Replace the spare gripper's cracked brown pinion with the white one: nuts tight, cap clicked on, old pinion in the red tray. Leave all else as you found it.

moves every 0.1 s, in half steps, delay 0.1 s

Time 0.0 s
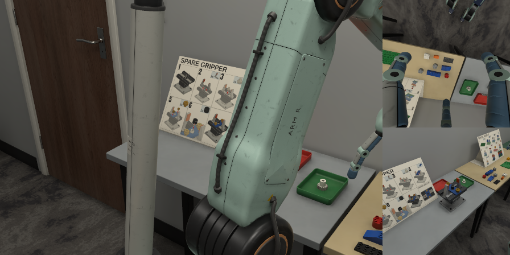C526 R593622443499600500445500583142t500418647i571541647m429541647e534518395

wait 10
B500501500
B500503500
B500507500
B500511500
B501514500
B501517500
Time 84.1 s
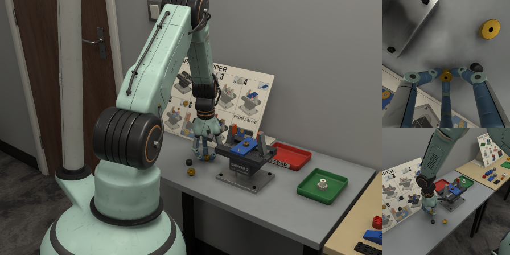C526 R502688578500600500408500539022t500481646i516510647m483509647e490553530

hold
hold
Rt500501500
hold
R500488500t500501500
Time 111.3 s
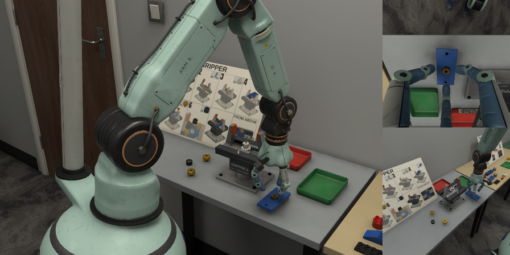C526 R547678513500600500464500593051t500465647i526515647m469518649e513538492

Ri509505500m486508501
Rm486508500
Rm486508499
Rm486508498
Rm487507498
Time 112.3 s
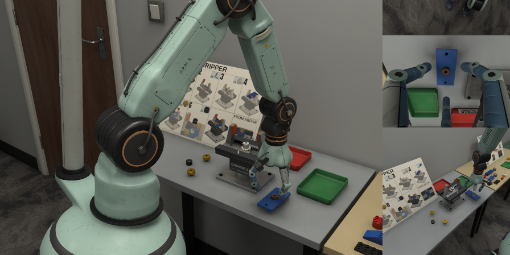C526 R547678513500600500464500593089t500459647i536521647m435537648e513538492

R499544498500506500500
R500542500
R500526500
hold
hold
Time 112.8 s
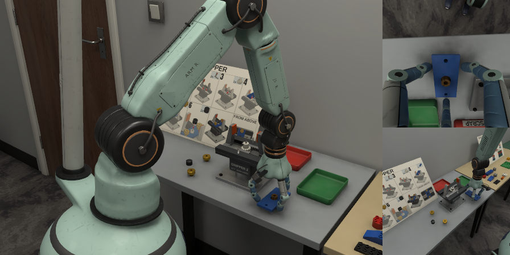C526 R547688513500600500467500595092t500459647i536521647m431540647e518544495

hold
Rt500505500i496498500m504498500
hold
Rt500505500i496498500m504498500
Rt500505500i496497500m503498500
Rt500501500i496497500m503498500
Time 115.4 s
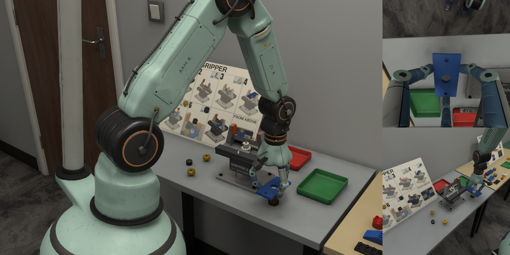C526 R547677512500600500467500595074t500465647i530518646m444532648e512537492

R494398513500498500500
R490398520i488490496
R485404530
R481406542499498503500
R473422558
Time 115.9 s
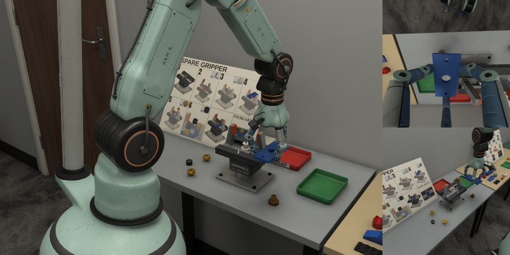C526 R544648518501600500466500594074t500465647i530518646m444532648e495524484

R468442572500498500500
R461472585
R458502588501498502500
R460530581
R469548570
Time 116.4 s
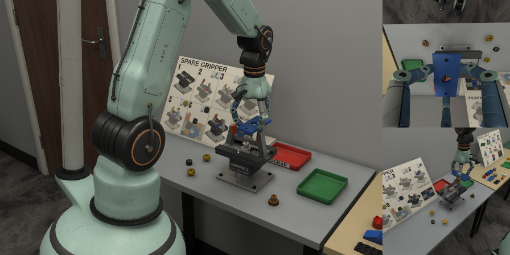C526 R535639537500600499465501594074t500465647i530518646m444532648e489522487

R479556545
R490556520
R498548505
R500536500
R499520498
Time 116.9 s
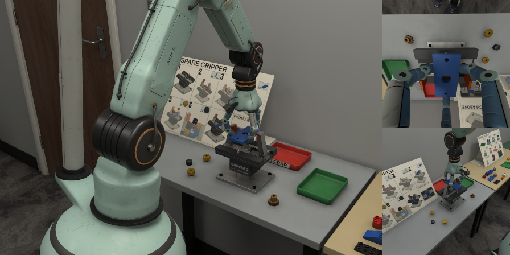C526 R530653547500600499465501594074t500465647i530518646m444532648e493528498

hold
hold
hold
hold
R503512501500496500500
R503524503500492500500i489490496m512493500
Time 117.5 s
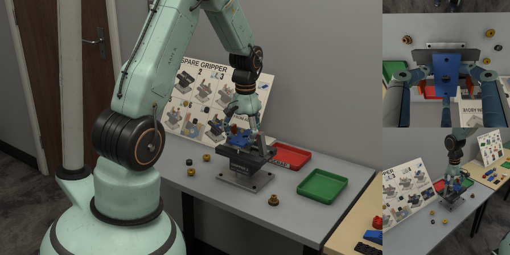C526 R530655547500600500465500594074t500465647i530518646m444532648e494529499

R503524503
R503514501
R499506498
hold
R500500500
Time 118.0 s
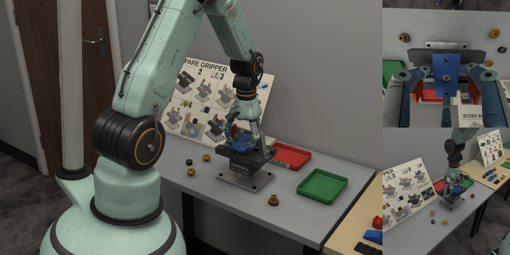C526 R530659548500600500461500592073t500465647i531517646m445532647e496532501

Rm510492501
R500502500
R500508500
R500514500
R500510500
hold
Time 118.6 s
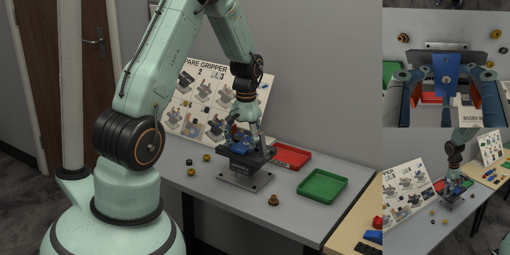C526 R530661548500600500461500592074t500465647i531517646m444532647e497533502

hold
Rt500505499i494495499m505497501
R500500500t500499500i500499500m501500500
Rt500498500i502501500m498501500
R500498500t500496500i504502500m497502500
R500490500t500484500i515508500m491505500
R500482500t500470499i527515500m486508500
R500470500t500472499i525515499m489507499
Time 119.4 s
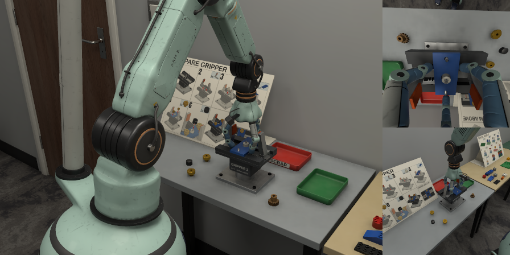C526 R530661548500600500461500592085t500458647i536520647m440534647e497532502

R500460500t500483499i516510499
R500454500
R500454500m501500500
R500472500m504498500
R500492500m506496500
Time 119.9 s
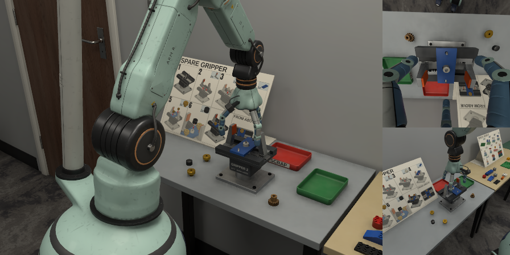C526 R530650548500600500461500592131t500431646i560535646m429541647e493528497

Rm507496500
Rm507496500
hold
R498498501t500504500i494497500m504498499
R494484502500498500500t500510500i489494500m510494499
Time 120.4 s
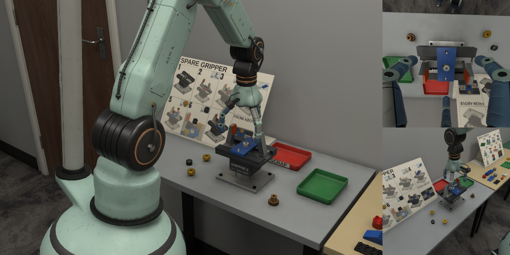C526 R530649548500600500461500592123t500431646i560535646m439535647e492527496

R486470503500496500500t500510500i489493500m510494500
R466468505500490500500t500508500i489493500m511494500
R446474508500484500500t500505500i489493500m511493500
R426488512500478500500t500505500i489494500m511494500
R419504515500474500500t500506500i489494500m511494500
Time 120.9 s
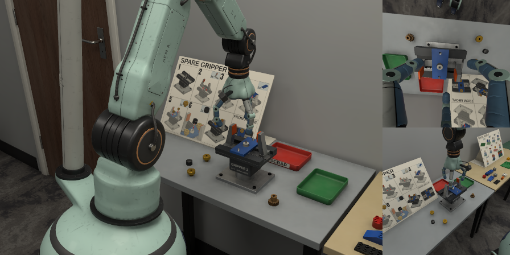C526 R523642549500600500455500589093t500442646i545526646m453527646e487524493

R417522516501470502500t500508500i489494500m511494500
R420534514501470502500t500509500i490494500m510494500
R426548512500470500500t500511500i490494500m510494500
R434556512500472500500t500512500i490494500m510494500
R443566511501472502500t500512500i491495500m510494500
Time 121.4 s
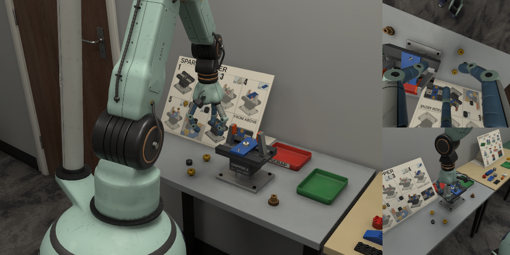C526 R502649553501600500432501574062t500454646i530517646m468519646e481523496

R451572510501470502500t500512500i496498500m504498500
R462578507501470502500t500512500i497498500m504498500
R472580503500474500500t500501500
R482574504500480500500t500503499i492496498m508495498
R492564503503488501500t500501500i499499500m501499500
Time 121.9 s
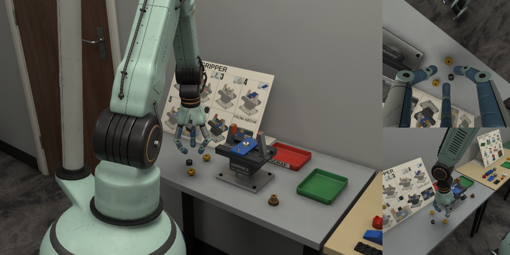C526 R489669555500600499415501553038t500471647i522512647m477514647e482532511

R498546501t500507499i495497498m505497498
R499530498t500503501i503502501m498501501
R499514498500500500500t500501500i499500500m502499500
Rt500504499i495497498m506497498
R501500502t500501500i502501501m498501501
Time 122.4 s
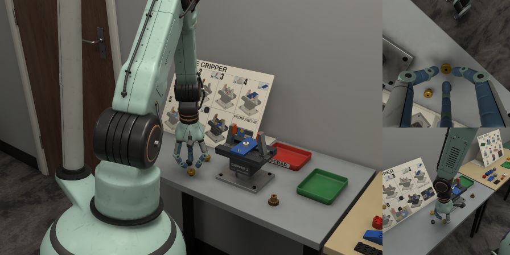C526 R488681555500600500412500548031t500474646i519511646m480511646e484539519

hold
R500500500
hold
hold
R500514500
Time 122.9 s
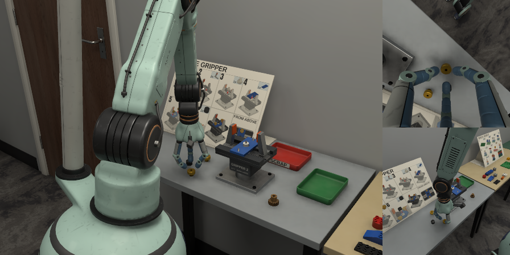C526 R488681555500600500412500548032t500476646i520512647m479512647e484539519

R500526500
R501532502
R500532500
R500520500
hold
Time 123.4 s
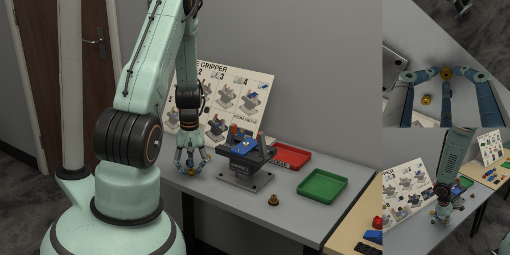C526 R488687555500600500412500548032t500476646i521512647m479512647e485543523

hold
hold
Rt500505500i495497500m505497500
hold
Ri495497500m505497500
Rt500505500m505497499
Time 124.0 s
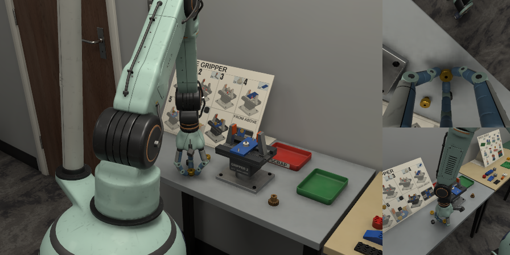C526 R488688555500600500412500548025t500479647i517510647m482510647e485544524

Rt500501500i498499499m502499499
Rt500506497i490494495m509495495
Rt500511494i484491491m515491492
Rt500512494
R500490500t500511495
R500472500
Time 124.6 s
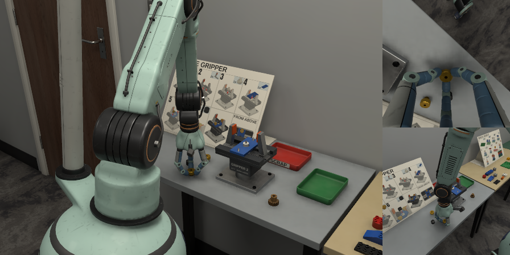C526 R488688555500600500412500548021t500481646i516509646m484509646e485544524

R501450497500492500500
R507430496500476500500i486491492
R517416494499462498500
R526412489499450498500t500511495i485490492m515492492
R537412483498442501500t500513494i483490490m517491490
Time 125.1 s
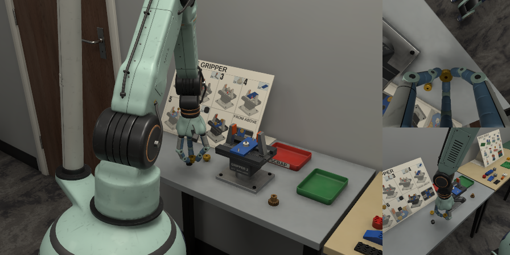C526 R490673554500600500406500534021t500481646i516509646m484509646e483534513

R550420479498442501500t500515493i481489489m519489489
R563430474500440500500i480488488
R571440472499440498500m519489489
R576454470497440499500
R584468467497440499500
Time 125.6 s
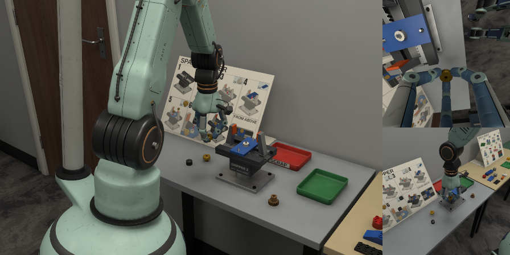C526 R502654549499600501401500485020t500481646i516509646m485509646e483523495

R584486467499448498500
R573504471499464498500
R550518479499480498500
R523526492499492498500
R506524498t500513494i482491490m515491491
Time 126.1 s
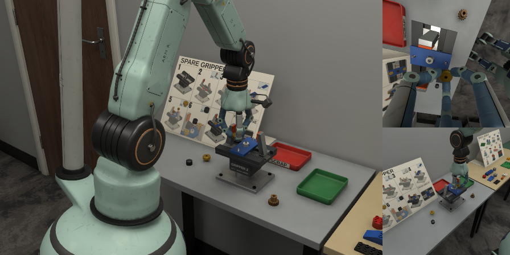C526 R524650541499600500418500443020t500481646i516509646m485509646e489524492

Rt500511495i485492492m512492493
hold
Rm513492493
hold
hold
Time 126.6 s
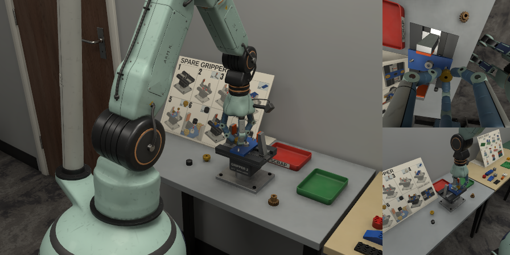C526 R525653540500600500418500442021t500481646i516509646m484509646e490525493

R500512500
R500522500
R501520502
R501514502
R500508500
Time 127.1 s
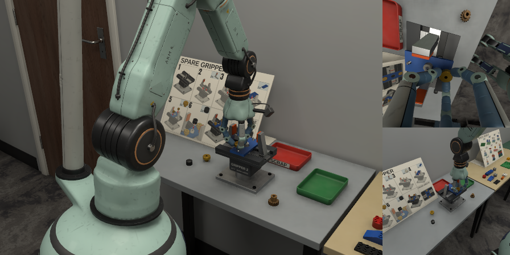C526 R525657540500600500418500442021t500481646i516509646m484509646e492527495

hold
Rt500513494i484490491m516492492
Rt500511495i486491492m514493493
R500502500500502500500t500513494i483489490m516491491
R500502500502522499500t500515493i481488489m518490490
R501500502502546499500t500516492i480488488m519489489
R501500502504576499500
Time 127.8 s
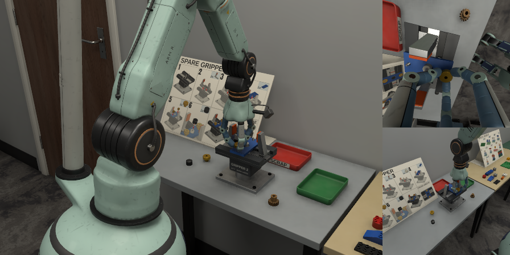C526 R525657540500600500417500444020t500481646i516509646m485509646e492527496

R500502500506600498500t500513494i483490491m515490492
R500502500506608500500t500514493i481489489m517489490
R500500500507610502500t500515492i480489488m518488489
R500500500507614502500
R500502500509612501500
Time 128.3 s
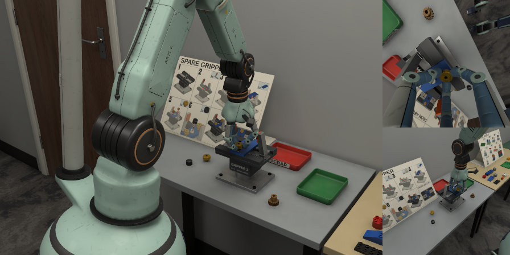C526 R525657541503600503406501534020t500481646i516508646m485509646e491526495

R498500501510612503500
R500500500510610505500
R500500500512612504500
R500500500512612504500
R500500500511610507500
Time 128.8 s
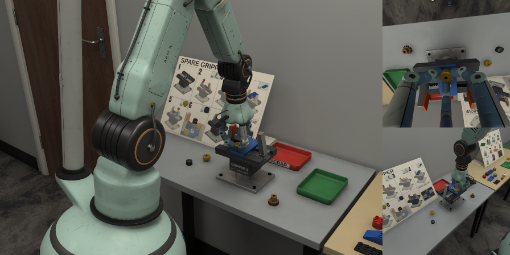C526 R525657541506600507483494598020t500481645i515509646m484509646e490525493

R500500500511610509500
R498500501511610509500
R498500501510612511500
R500500500510610511500
R500500500510612511500
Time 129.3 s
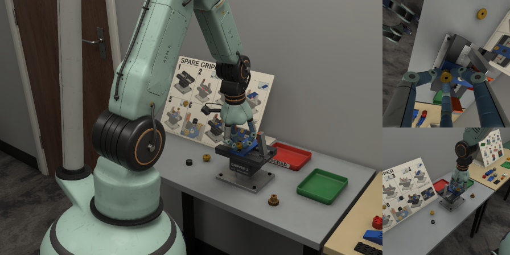C526 R525657540507599509576489563020t500482645i515509646m484509646e490525493

R498500501508610510500
R499500503508612510500
R499500503510612511500
R498500501510610511500
R499500503510610509500
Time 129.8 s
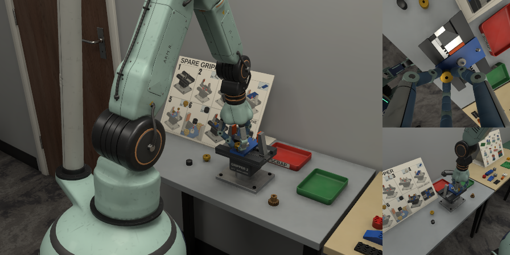C526 R525657540507599509593497464020t500482645i516509647m485510646e490525493

R499500503510608509500
R501500502510612509500t500514494i478489487m517487489
R501500502510612509500
R499496503510612511500
R501492502510602509500
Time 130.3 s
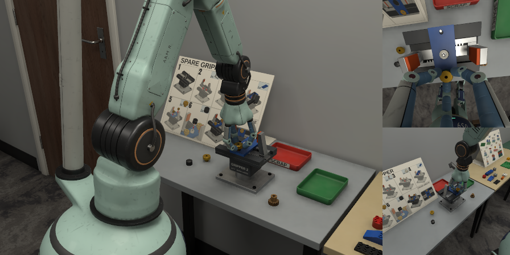C526 R524657540507599509514507401020t500481646i516508647m486509645e490525493

R501494502506566506500
hold
R501494502
Rt500516492i478490487m516488490
Rt500512494i483492491m513491493
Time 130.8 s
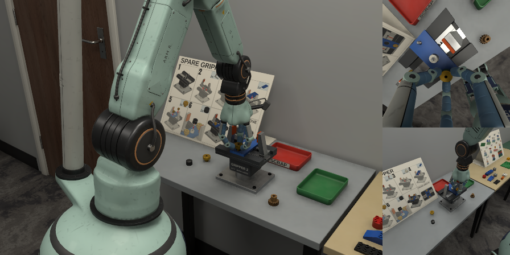C526 R524657540507599509466511407020t500481646i516508647m485509645e490525493

R501494502499490498500t500504498i494497497m504497498
R501494502499472496500t500499500i501500500m499500500
R499492503497436491500t500497500i503501500m498501500
R498492501495402487500t500495500i504501500m498502499
R499494498495388485500t500496500
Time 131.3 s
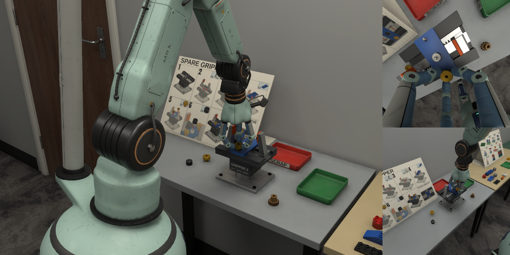C526 R525656541508599509490510401025t500480646i518511647m482510647e489524492

R499498498492386484500t500498500
R499500498490384484500
R500500500490386484500
R500500500490386484500i501501500m499500501
R500500500488384483500m498500501
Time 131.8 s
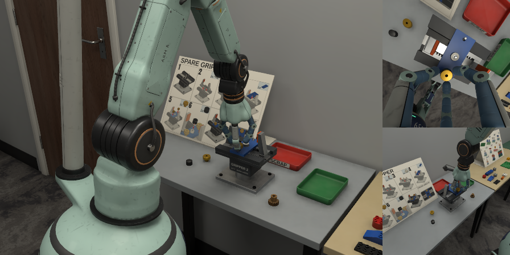C526 R524655541510599513583499444030t500476646i521511647m481512645e488523491

R500502500486384484500
R500502500487386486500
R500500500487386486500
R500500500489386485500m499501500
R500500500489384485500
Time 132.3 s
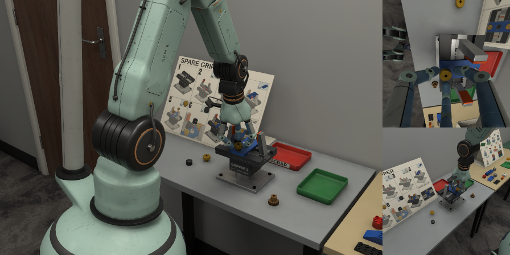C526 R524655540510599513586485548032t500476646i521512647m480512646e488523491

R500500500486386484500
R500500500486384484500
R500500500487386486500
R500500500489386485500
R500500500488386483500
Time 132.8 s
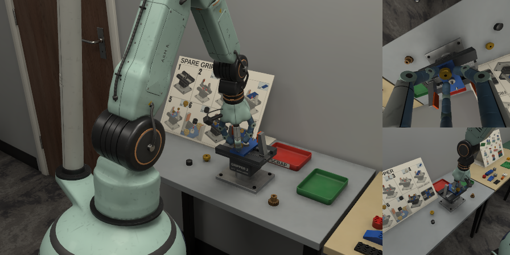C526 R524655541510599513495488599033t500476646i521512647m479512646e488523491

R500500500486384484500
R500502500486384484500
R500502500489384485500
R500500500489386485500
R500502500486386484500
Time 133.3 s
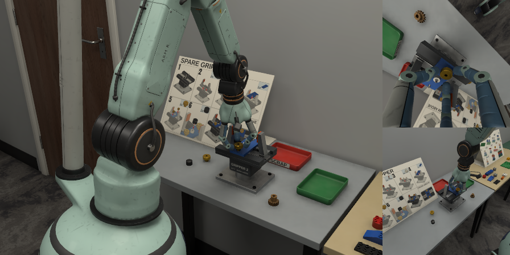C526 R524656541510599513409504541033t500476646i521512647m479512646e488523491

R500504500486386484500
R500506500487386486500
R500506500489394487500
R500504500493434492500
R499502498499476496500
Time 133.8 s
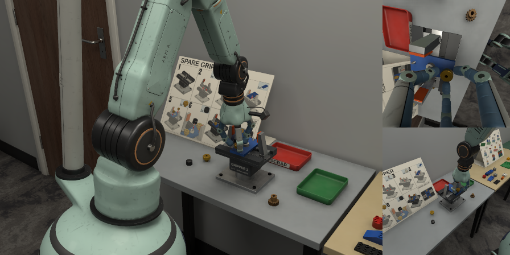C526 R524657541510599513421516440033t500476646i521512647m479512646e489524492

hold
hold
R502498499500504500500t500504500i495497499m504498500
R502498499500506500500
R500498500501514502500t500504500m504498500
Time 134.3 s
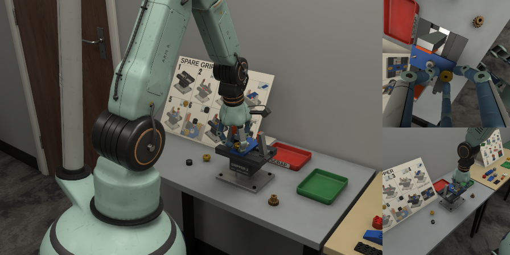C526 R524657540510599513428517433031t500477646i521512647m479512646e489524491

R500500500503528503500t500504500i496498500m504498500
R500500500507562508500t500499500i500501500m504497500
R500500500511596513500t500502499i497499499m502498499
R500500500512614517500t500508497i489495495m509494495
R500500500512616517500t500514494i483491491m515490491
